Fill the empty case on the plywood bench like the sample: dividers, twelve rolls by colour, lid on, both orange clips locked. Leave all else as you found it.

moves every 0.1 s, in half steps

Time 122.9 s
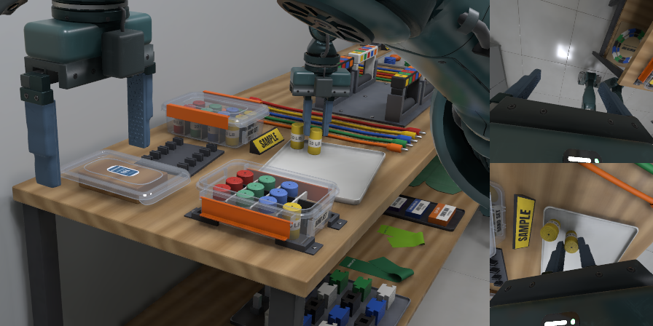C522 R543610563500600500600500506025e616535554 L470562392500600500552500585110e514508332

hold
hold
R500466500
R499432498
R496412489501502502500
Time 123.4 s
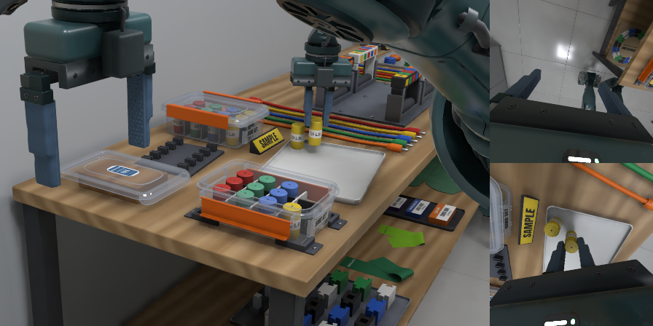C522 R543605563500600500600500506024e617533554 L470562392500600500552500585110e514508332

R496414475500506500500
R490444444499512498500e496470493
R483478414500516500500e483476493
R482498400500520500500e477486495
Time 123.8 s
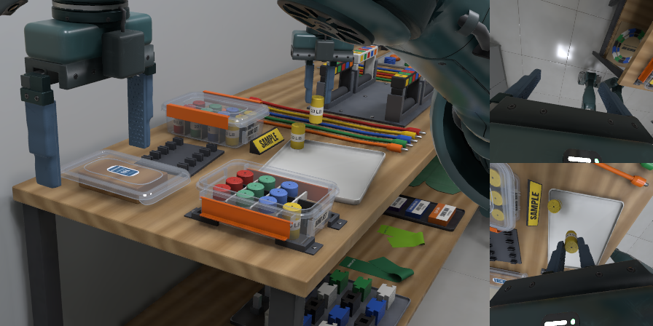C522 R541591551500600500600500498024e616527553 L470562392500600500552500585110e514508332

R481500399500522500500e471484493
R481500399497522499500e463484491
R481500399497520499500e458482489
R483502398500520500500
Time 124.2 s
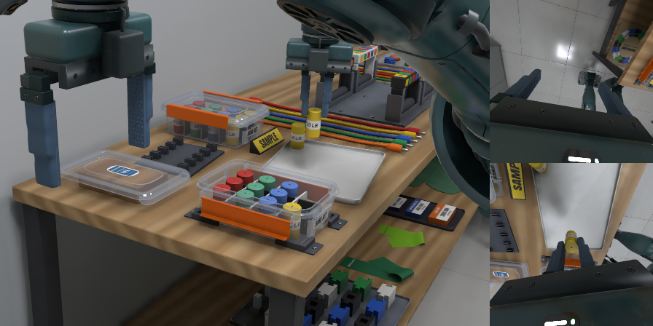C522 R537591529500600500598500482024e609523551 L470562392500600500552500585110e514508332

R484502399500522500500
R481500399498522501500
R482500400497522499500
R482500400499520498500e436478466
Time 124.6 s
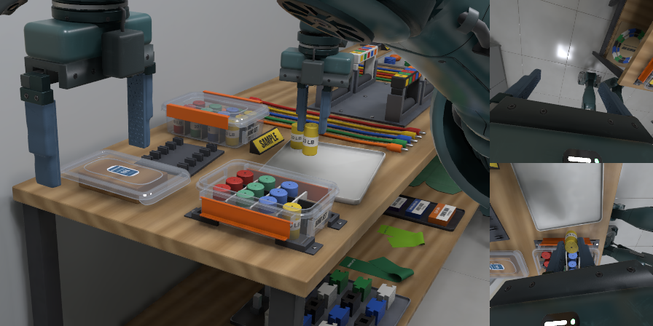C522 R534591507500600500594500466024e596520546 L470562392500600500552500585110e514508332

R482500400500520500500e435474460
R481500399500522500500e432478455
R482502405498520501500e436486453
R488518427498516501500
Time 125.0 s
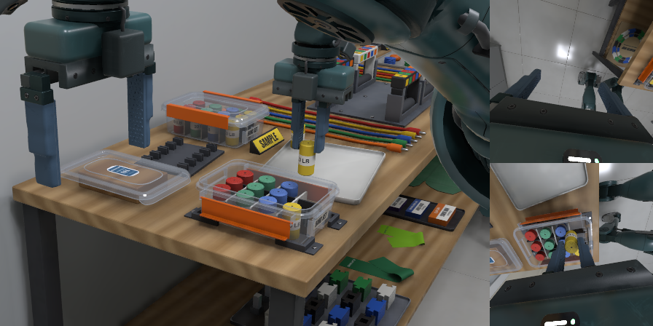C522 R530591486500600500588500453024e582515536 L470562392500600500552500585110e514508332

R492530452498510501500
R496524477
R499508494500502500500
hold
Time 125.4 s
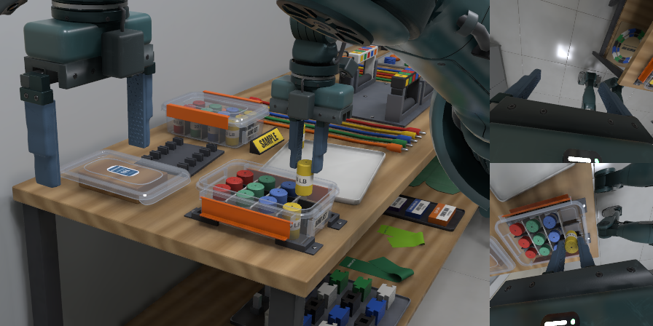C522 R529596479500600500586500448024e576517533 L470562392500600500552500585110e514508332

hold
R499520503
R499540503
R499550503
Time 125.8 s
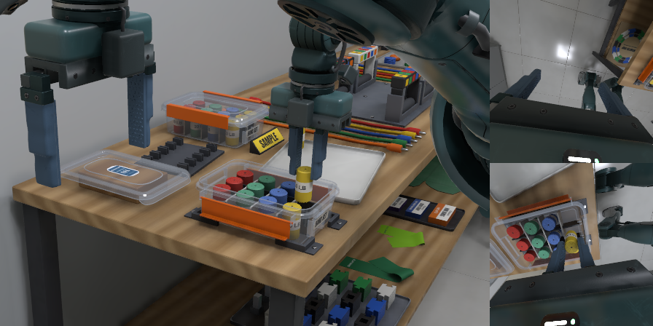C522 R529600480500600500586500448024e575519533 L470562392500600500552500585110e514508332

R498550501
R500542500
R502534499500500500507
R500518500
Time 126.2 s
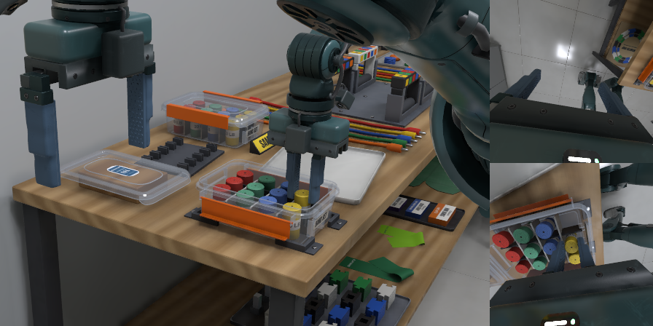C522 R529609480500600500586500448026e573524533 L470562392500600500552500585110e514508332

hold
hold
R500500500
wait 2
R500470500
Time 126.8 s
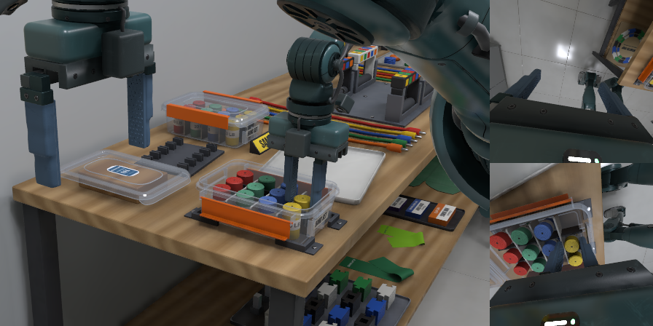C522 R529609480500600500585500448031e573524533 L470562392500600500552500585110e514508332

R501444506
R502444533e535472518
R506464565e549484532
R507482587e559496541
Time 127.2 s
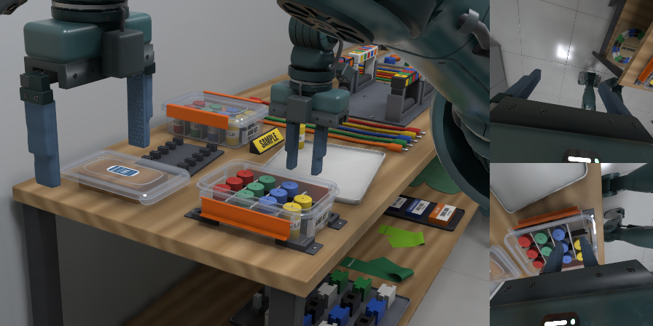C522 R529599489499600500585500448031e580519537 L470562392500600500552500585110e514508332

R508498598e561508542
R507502601e560514538
R507502601e557514533
R510504602e554514528
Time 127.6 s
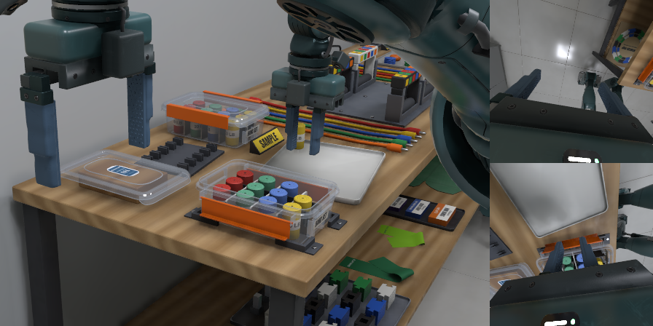C522 R531599508500600500586500448031e593522545 L470562392500600500552500585110e514508332

R509504600500500500503e549514523
R506502599
R506504599503500501503
R507506601
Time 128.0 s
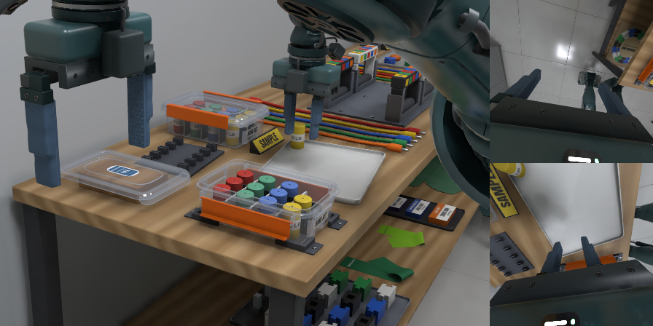C522 R533600533499600500586500448037e603525550 L470562392500600500552500585110e514508332

R509508600500500500503
R509508600
R509506600500500500504
R508506598e506510503
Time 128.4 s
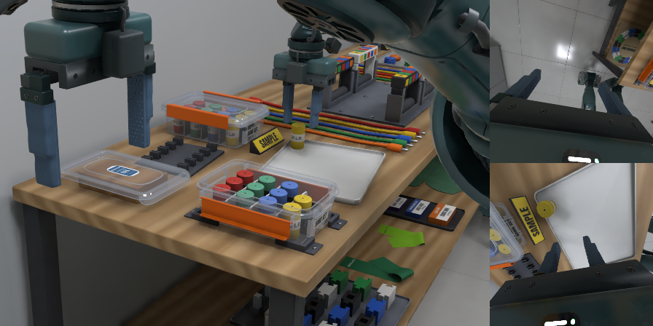C522 R534601555500600499586500448044e608529552 L470562392500600500552500585110e514508332

R507506596503500501500e498506501
R506506581
R505506559
R504502532
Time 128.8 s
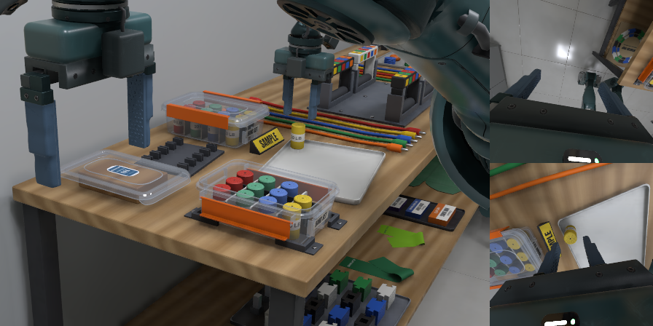C522 R536603570499600500586500448044e607531552 L470562392500600500552500585110e514508332

R501500511500500500503
hold
R499500498
hold
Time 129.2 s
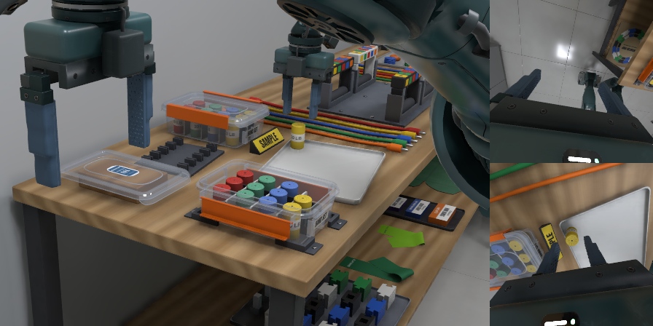C522 R536603571499600499586500448047e607532552 L470562392500600500552500585110e514508332

hold
hold
R499518498502500499493
R501534497
R501538497
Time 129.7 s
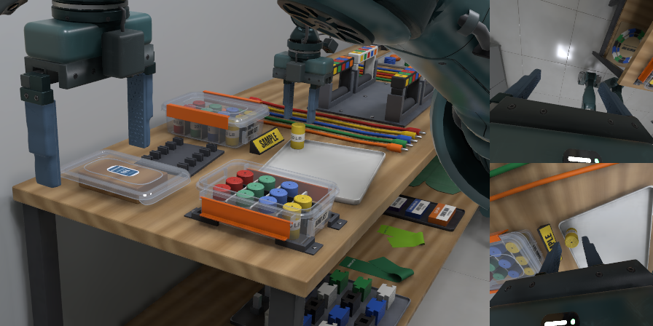C522 R536605570500600500586500448040e607533553 L470562392500600500552500585110e514508332

R500528500
R500514500
R500504500
hold
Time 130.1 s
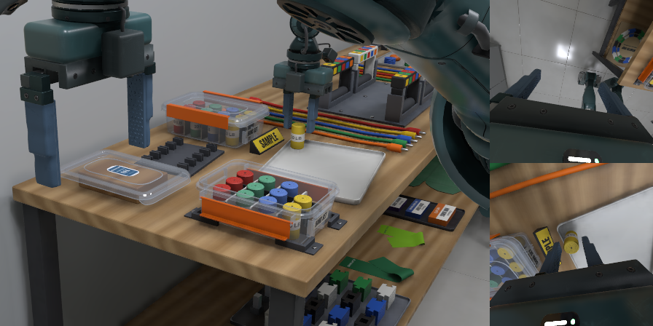C522 R536610570500600500586500448040e606534553 L470562392500600500552500585110e514508332

R500500500500500500482
hold
hold
hold
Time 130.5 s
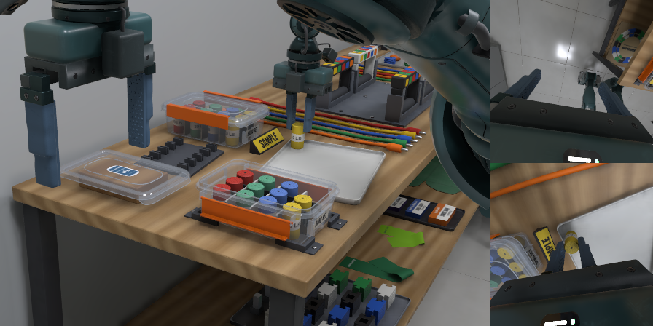C522 R536610570500600500586500448025e606534553 L470562392500600500552500585110e514508332

hold
hold
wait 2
R498466501
R499432498
